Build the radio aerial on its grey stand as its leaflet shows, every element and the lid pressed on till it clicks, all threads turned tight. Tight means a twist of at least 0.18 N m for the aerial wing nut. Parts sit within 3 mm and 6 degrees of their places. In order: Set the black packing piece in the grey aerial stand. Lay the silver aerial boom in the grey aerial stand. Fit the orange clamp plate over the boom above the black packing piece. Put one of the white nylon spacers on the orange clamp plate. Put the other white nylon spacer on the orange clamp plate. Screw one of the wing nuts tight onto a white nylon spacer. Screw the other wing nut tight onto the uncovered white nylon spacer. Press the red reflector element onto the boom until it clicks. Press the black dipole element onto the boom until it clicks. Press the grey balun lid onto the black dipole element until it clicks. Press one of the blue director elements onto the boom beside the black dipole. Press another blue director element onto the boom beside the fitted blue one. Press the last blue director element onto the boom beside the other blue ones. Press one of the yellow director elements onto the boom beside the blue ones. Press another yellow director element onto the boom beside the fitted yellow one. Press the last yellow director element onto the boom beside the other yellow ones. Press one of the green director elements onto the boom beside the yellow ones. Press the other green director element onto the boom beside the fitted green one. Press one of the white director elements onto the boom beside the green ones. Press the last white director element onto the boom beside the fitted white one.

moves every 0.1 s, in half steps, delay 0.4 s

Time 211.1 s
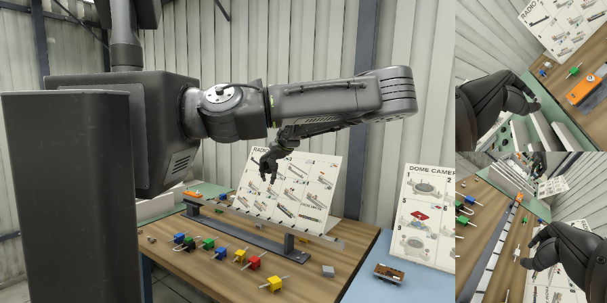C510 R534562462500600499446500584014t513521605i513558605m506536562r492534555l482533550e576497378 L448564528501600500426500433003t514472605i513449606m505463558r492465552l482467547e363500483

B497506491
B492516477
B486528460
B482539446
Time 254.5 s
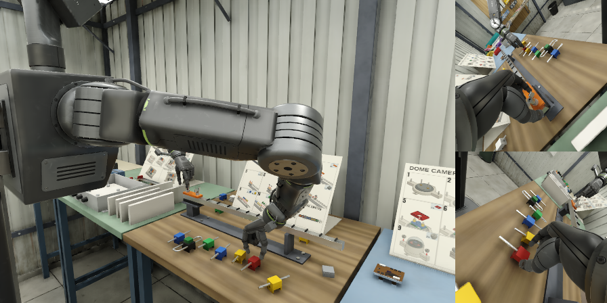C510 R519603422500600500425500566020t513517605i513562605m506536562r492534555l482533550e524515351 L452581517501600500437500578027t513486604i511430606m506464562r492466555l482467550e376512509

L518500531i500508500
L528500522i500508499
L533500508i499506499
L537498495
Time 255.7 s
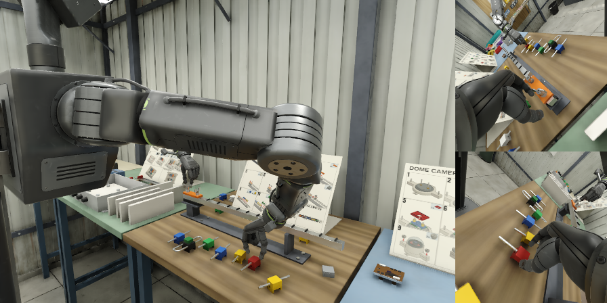C510 R519603422500600500425500566020t513517605i513562605m506536562r492534555l482533550e524515351 L459581520500600500437500578021t513486604i513441604m506464562r492466555l482467550e384513507

L463498509i501499500
L467500520i502502500
L478500530i501504500
L490500535i501506500
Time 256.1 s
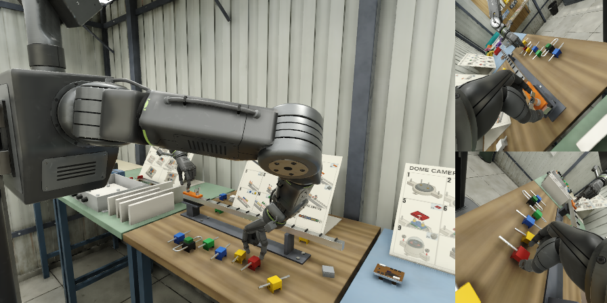C510 R519603422500600500425500566020t513517605i513562605m506536562r492534555l482533550e524515351 L454581517500600500437500578026t513486604i511431605m506464562r492466555l482467550e378512508

L504500535i501507500
L516500530i501508500
L526500521i500508500
L533498510
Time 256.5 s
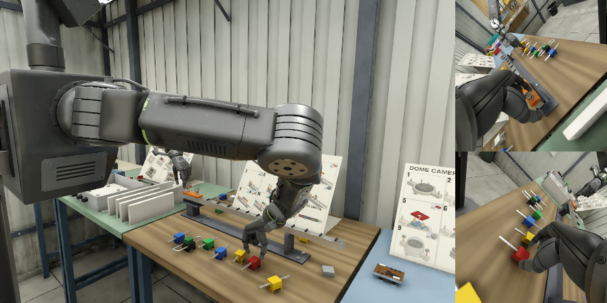C510 R519603422500600500425500566020t513517605i513562605m506536562r492534555l482533550e524515351 L450582521500600500437500578027t512486604i513430605m506464562r492466555l482467550e376513508

L535498496i499503500e545502494
L532498484i499500500e533494494
L524498473e518492498
L515500464i498496500e502496500
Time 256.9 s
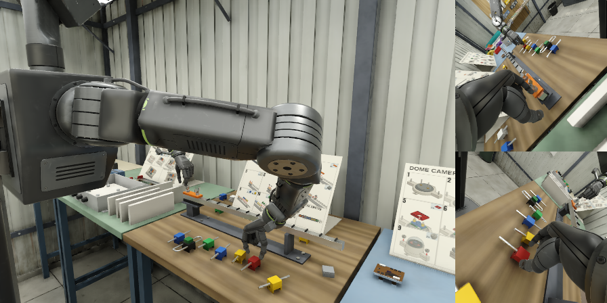C510 R519603422500600500425500566020t513517605i513562605m506536562r492534555l482533550e524515351 L454582525500600500437500578022t512486604i514439605m506464562r492466555l482467550e382515507

L501500462i498494500
L487500462i498492500
L474498468i499492500
L464498479i500493500
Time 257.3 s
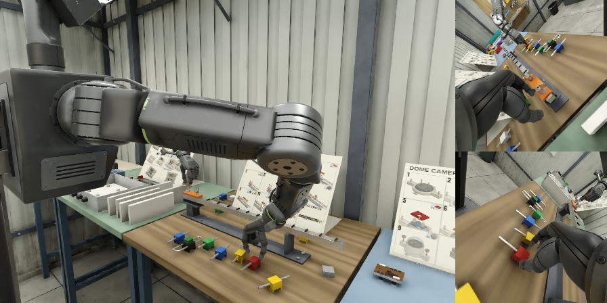C510 R519603422500600500425500566020t513517605i513562605m506536562r492534555l482533550e524515351 L459582522500600500437500578020t513486604i513442605m506464562r492466555l482467550e385514507

L461498493
L461500507
L467500520i501501500
L476500529i502503501
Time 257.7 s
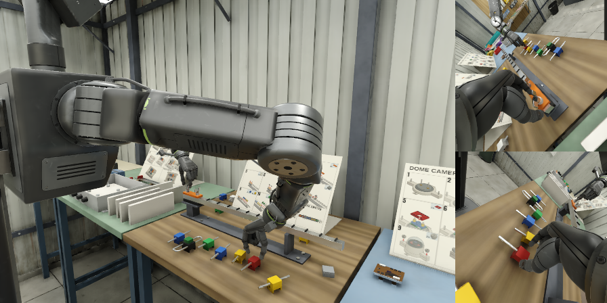C510 R519603422500600500425500566020t513517605i513562605m506536562r492534555l482533550e524515351 L456582517500600500437500578025t513486604i511434605m506464562r492466555l482467550e379513508

L488500533i502505501
L501500536i501507501
L514500532i500508500
L525500525i500508499
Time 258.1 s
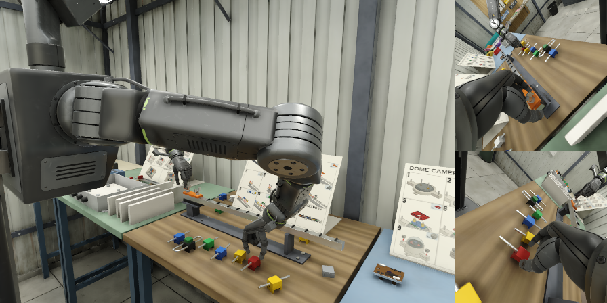C510 R519603422500600500425500566020t513517605i513562605m506536562r492534555l482533550e524515351 L451582519500600500437500578027t512486604i512429605m506464562r492466555l482467550e375513509

L533498512i500507499
L536498499e543502491
L532498484i499501500e537496497
L526500473i498498500
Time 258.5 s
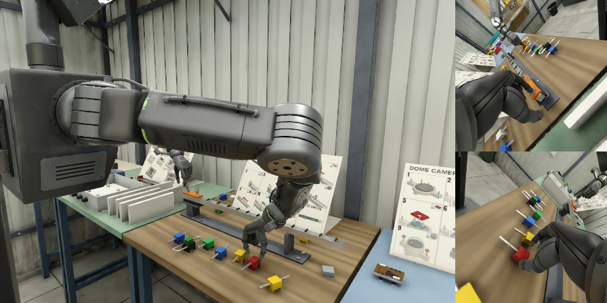C510 R519603422500600500425500566020t513517605i513562605m506536562r492534555l482533550e524515351 L452582525500600500437500578024t512486604i514436606m506464562r492466555l482467550e380515508

L514500466i498496500
L503500460i498494501
L488500464i499492501
L475502473i500492501
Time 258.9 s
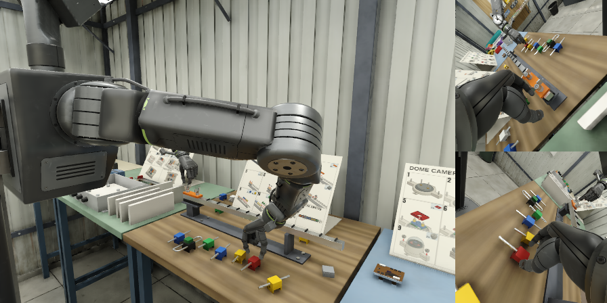C510 R519603422500600500425500566020t513517605i513562605m506536562r492534555l482533550e524515351 L458582524500600500437500578021t512486604i513442605m506464562r492466555l482467550e386514507

L472502484i500493500
L479502491i501495500
hold
Li501500500
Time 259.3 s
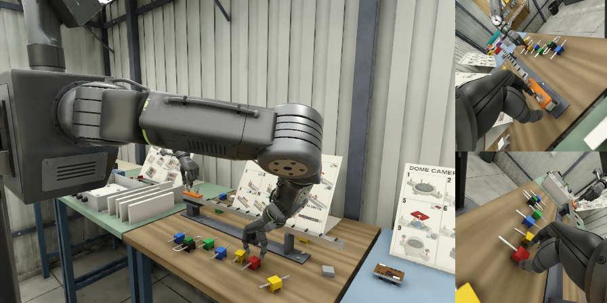C510 R519603422500600500425500566020t513517605i513562605m506536562r492534555l482533550e524515351 L458582518500600500437500578023t513486604i512436605m506464562r492466555l482467550e382513508

Li501502500
Li501503500
L492498499i501504500
L484498500
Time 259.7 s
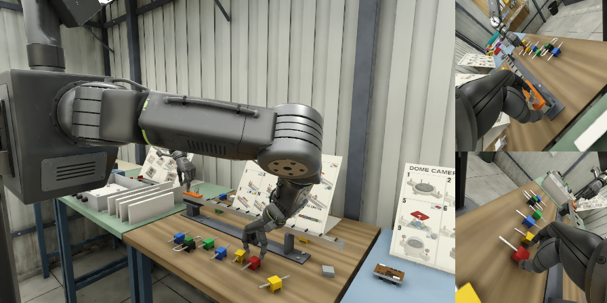C510 R519603422500600500425500566020t513517605i513562605m506536562r492534555l482533550e524515351 L455583517500600500437500578026t512486604i512431605m506464562r492466555l482467550e379513508

L477498503i501504500
L477498507i501505500
L478498513
L482498518i501506500
L486498516i501507500
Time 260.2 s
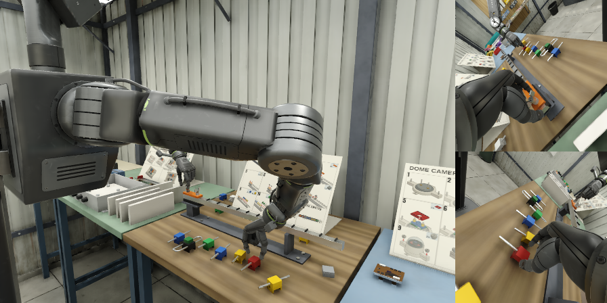C510 R519603422500600500425500566020t513517605i513562605m506536562r492534555l482533550e524515351 L454583517500600500437500578026t512486604i512432605m506464562r492466555l482467550e378513508

Li501508500
L495500505i501509499
Li501511499
Li501512499
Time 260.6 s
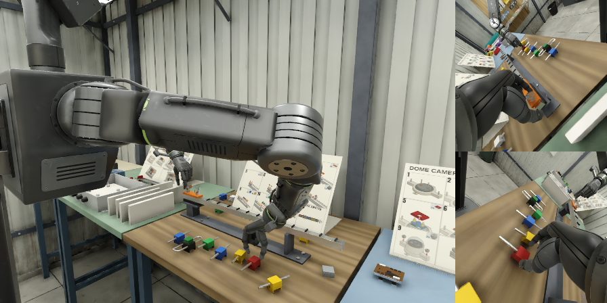C510 R519603421500600500425500566020t513517605i513562605m506536562r492534555l482533550e524515351 L451582519500600500437500578026t512486604i513431606m506464562r492466555l482467550e376513508

hold
Li500512498
Li500513498
L495500507
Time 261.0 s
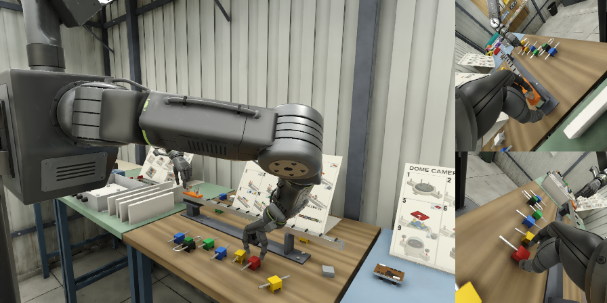C510 R519603421500600500425500566020t513517605i513562605m506536562r492534555l482533550e524515351 L451582520500600500437500578026t512486604i513432606m506464562r492466555l482467550e376513508

L497498512i500512498
L496498514i500513498
L497498512
Li500514498
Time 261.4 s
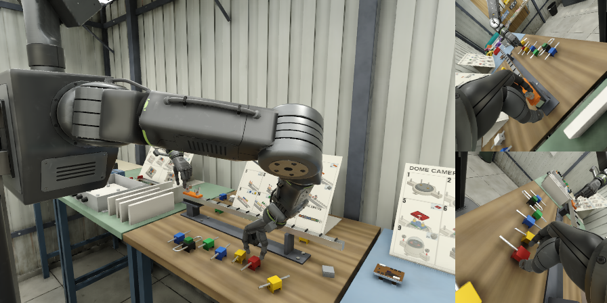C510 R519603421500600500425500566020t513517605i513562605m506536562r492534555l482533550e524515351 L451582520500600500437500578025t512486604i513433605m506464562r492466555l482467550e377514508

hold
hold
L499500510i500515498
L499500512
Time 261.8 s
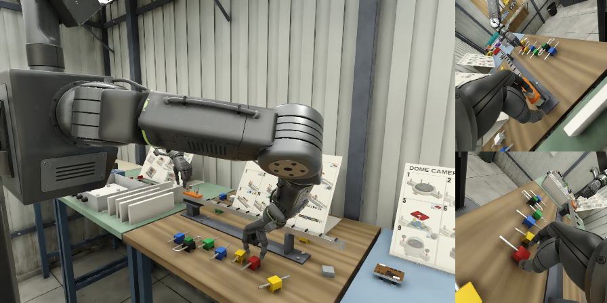C510 R519603421500600500425500566020t513517605i513562605m506536562r492534555l482533550e524515351 L451582521500600500438500578025t512486604i513433605m506464562r492466555l482467550e377514508

Li500516498
hold
Li500517497
L499500510i500517497
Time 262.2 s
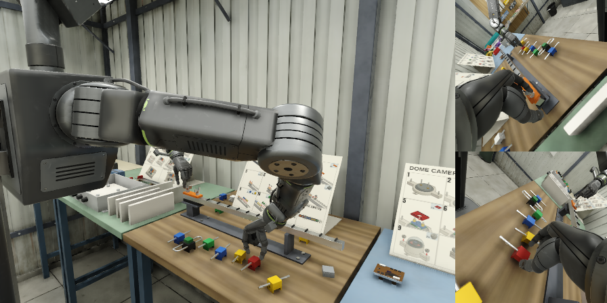C510 R519603421500600500425500566020t513517605i513562605m506536562r492534555l482533550e524515351 L451582521500600500438500578025t512486604i513433605m506464562r492466555l482467550e378514508

hold
Li500517497
Li500518496
hold
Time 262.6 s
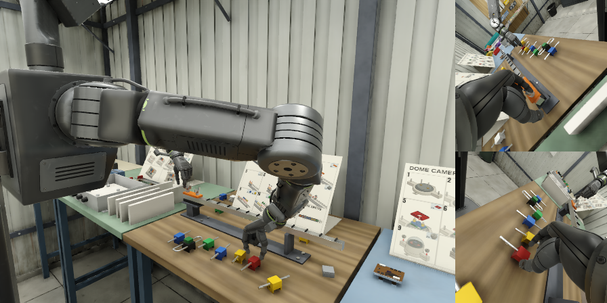C510 R519603421500600500425500566020t513517605i513562605m506536562r492534555l482533550e524515351 L451582521500600500438500578025t512486604i513433606m506464562r492466555l482467550e378514508

R498502504
R495504505
R495512505498502502500 Li499518496
R498516504
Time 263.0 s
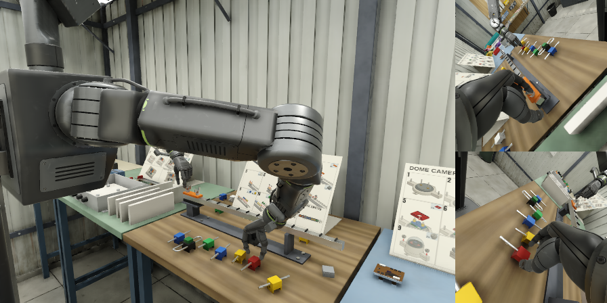C510 R519603421500600500425500566020t513517605i513562605m506536562r492534555l482533550e524515351 L451582521500600500438500579025t512486604i513434605m506464562r492466555l482467550e378514508

R498518502
R498516502
R498510502
hold
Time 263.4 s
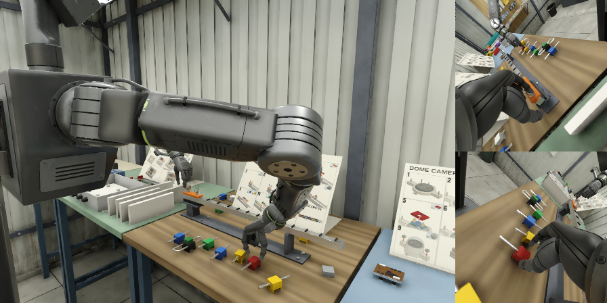C510 R519605422500600500425500567020t513517605i513562605m506536562r492534555l482533550e524516352 L451582521500600500438500579024t512486604i513435605m506464562r492466555l482467550e378514508

hold
Li500518496
hold
hold
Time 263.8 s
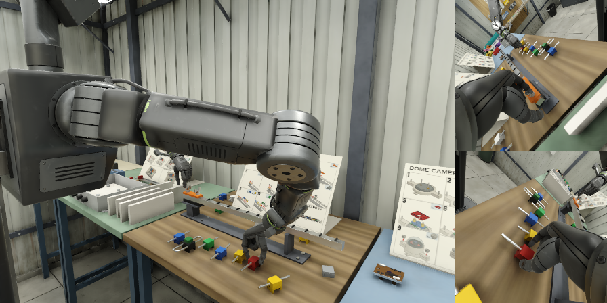C510 R519607422499600500426500567020t513517605i513562605m506536562r492534555l482533550e524517353 L451583521500600500438500579024t512486604i512435605m506464562r492466555l482467550e378514508

Li501519496
R498500504
hold
hold
R498498504
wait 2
R498502502t500507500i500495500 L496498501
L493498491
R498502502i500495500 L492498487
Rt500505500i500495500 L494494485i501515497
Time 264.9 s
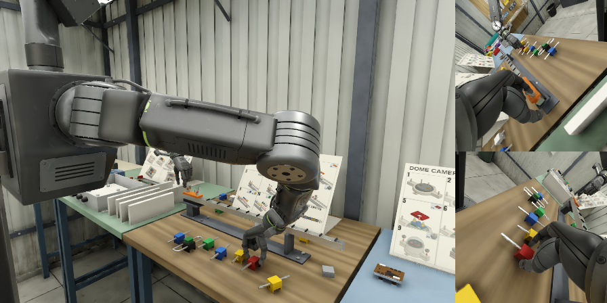C510 R519607422499600500426500567020t513517605i513562605m506536562r492534555l482533550e524517354 L451583521500600500438500579024t512486604i513435605m506464562r492466555l482467550e379514508

Rt500500499i500499500 L495480489i500505499e498484504
Rt500507498i501493498l500500499 L497466490i498488503
Rt501514496i502487496m500500498r500500498l500500498 L499458494i498484503
Rt502518494i503483494m500500497l501500498 L499460496i499485502
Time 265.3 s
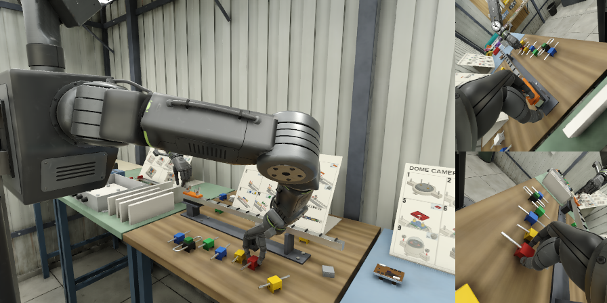C510 R519608423499600499426500567012t513523605i513557605m506536562r492534555l482533550e524518354 L450582520500600500437500578016t512486604i514452602m506464562r492466555l482467550e376513509

Rr500500497l501501498 L498472500i500492501
Rm500500497l501501498 L498486500
Ri502483495m500500497r500500498
Rr500500498l500500498
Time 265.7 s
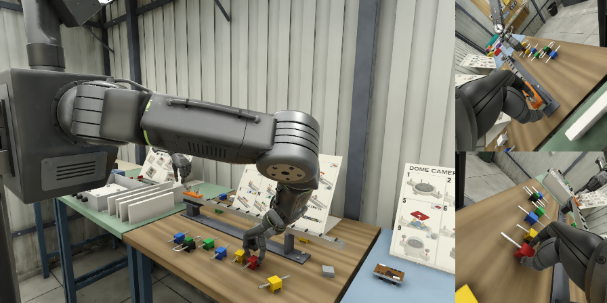C510 R519608422499600499426500567010t513524604i513556605m506536560r492534554l482533548e524517353 L451576519500600500437500578022t513486604i512439605m506464562r492466555l482467550e374510509

Rt502517495m500500497r500500498l500500498 L498498498
hold
Rm500500498r500500498l500500498
R498498498 L498498498
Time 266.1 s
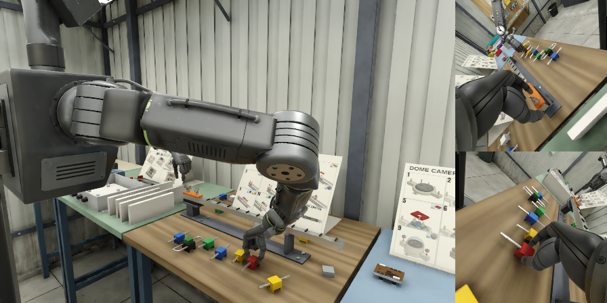C510 R519608422499600499426500567009t513525604i514556605m506536557r492534551l483534546e524517353 L451575519500600500437500578024t513486604i512435606m506464562r492466555l482467550e374509509

R499498496m500501498r500501498
hold
hold
hold
R496478503r499501499l500501499 L503504478t500501500i500499500
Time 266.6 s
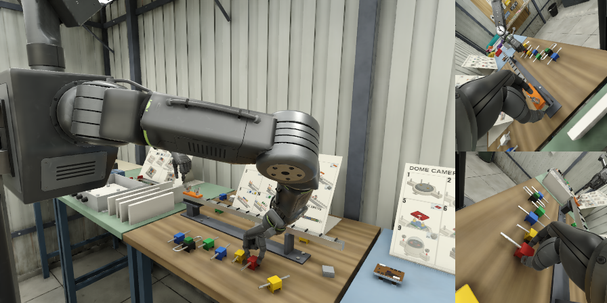C510 R519608422499600499426500567009t513525604i514556605m506537554r492534549l482534544e524517353 L451575519500600500437500578024t513486604i512435606m506464562r492466555l482467550e374509509

R491458511 L508510455500498500500
R479438536 L515518425500494500500
R468428561 L520524404500492500500e502496500
R455418587 L527530380500492500500e514496500
R447412602500498500500 L531536365500490500500e524496499
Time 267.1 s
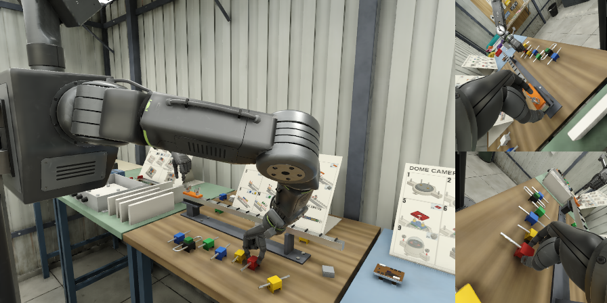C510 R519606422499600499426500567010t513525604i514556605m506537553r492535547l482534543e524516353 L451575517500600500437500578025t512487604i512435606m506464562r492466555l482467550e373509509

R439412613 L534540353498490500500e541494497
R437418621 L535540349498490498500
R434434627 L535538347498490498500
R431452632 L535538347500490498500
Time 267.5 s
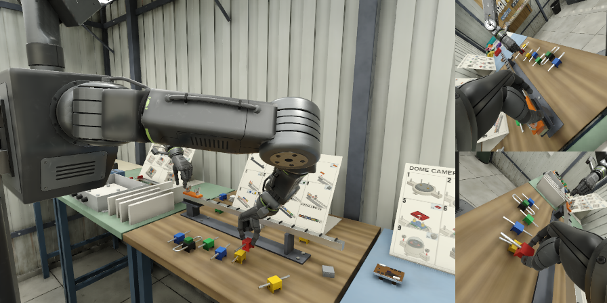C510 R513594433500600499426500567010t513525604i514556605m506537553r491536547l482535543e525510360 L455580500500600501434499575025t512487604i512434605m506464562r492466555l482467550e375508509

R426472638 L535538351500488500500e610482473
R426486640e475504590 L532538357498490500500e601508468
R426496640e443520636 L528540374498492498500e574544471
R429500636e431522634 L523540400498494498500
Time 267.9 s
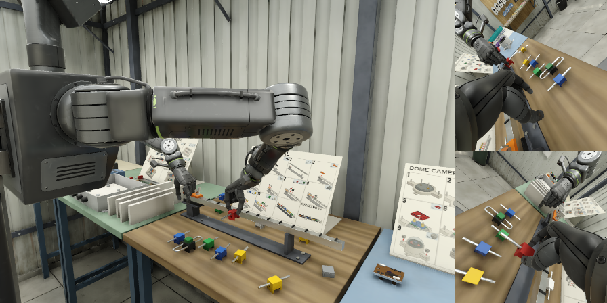C510 R503581455500600499425500566010t513525604i514556605m506537553r491536547l482535543e524504378 L461587475500600501429499571025t512487604i512434605m506464562r492466555l482467550e387506507

R434504625t503517495r500501500l500501500e427526620 L514540439
R443506602e432528594 L505538472
R461514568502500500500 L499526490
R479522538
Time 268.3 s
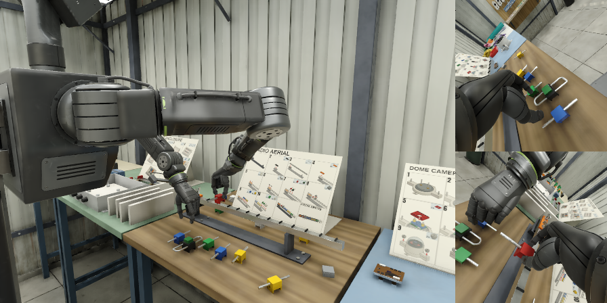C510 R491578479499600499425500566010t513525604i514556605m506537553r491536547l482535543e515506401 L467594451500600500426499567025t512487604i512434605m506464562r492466555l482467550e401510502

R492520513 L499504496500498500500
R498510502
hold
hold
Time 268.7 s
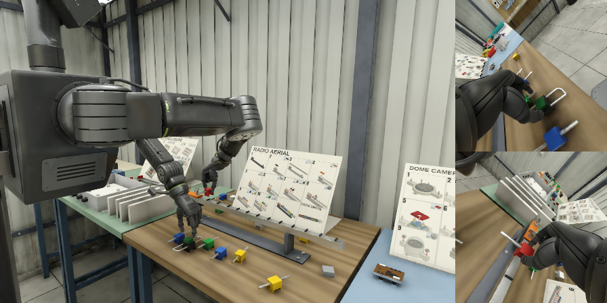C510 R482580496499600498425500566010t514525604i514556605m506537553r491536547l482535543e505510414 L468600446500600500425500566025t512487604i512434605m506464562r492466555l482467550e403515500

hold
hold
hold
R500506498502500498500
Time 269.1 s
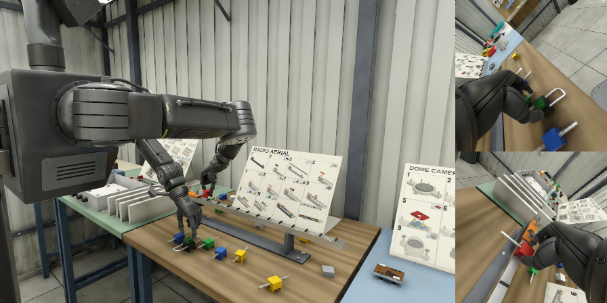C510 R482582497499600499425500566010t514525604i514556605m506537553r491536547l482536543e505511415 L468600446500600500424500565025t512487604i512434605m506464562r492466555l482467550e403516501

R500514496504500499500
R500520496
R499518496
R500514498
R498512498
R498508498
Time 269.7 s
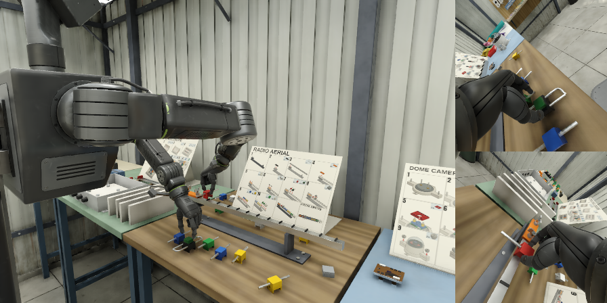C510 R482583497500600500425499566010t514525604i514556605m506537553r491536547l482536543e505513414 L469600446500600500424500565025t512487604i512434605m506464562r492466555l482467550e403516501

hold
hold
hold
hold
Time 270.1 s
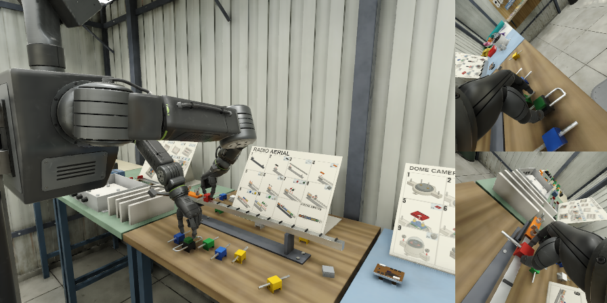C510 R482586497500600501425499566010t514525604i514556605m506537553r491536547l482536543e504514415 L469600446500600500424500565025t512487604i512434605m506464562r492466555l482467550e403516501

R500500498t503528488i504472487m500500501l500499501
R502502498t506540476i508461475
R504508499t506542473i509459472
R504512499t506543473i509458472l501500500
R502518500t506541474i510458472m500500499
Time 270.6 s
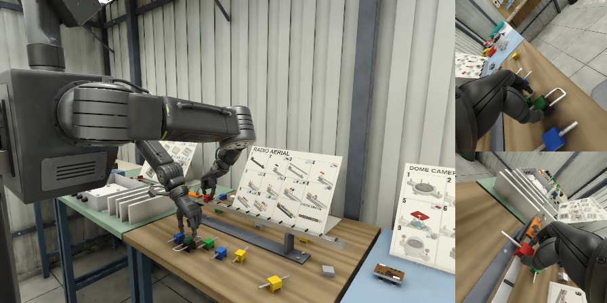C510 R482587497500600501425499566010t514525604i514556605m506537553r491536547l482535543e504515415 L469600446500600500424500565025t512487604i512434605m506464562r492466555l482467550e403516501

R500522500t505539475i510456471
R500526502l500500499
R500530502t505540474i509456473
L500500504
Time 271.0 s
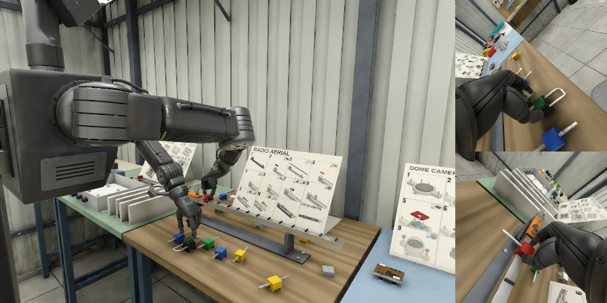C510 R483587497500600501425499566007t514528603i513557605m506537554r491536547l482535543e504516415 L468600446500600500424500565025t512487604i512434605m506464562r492466555l482467550e403516500

hold
R500518504
R500510504498500498500
R498502502
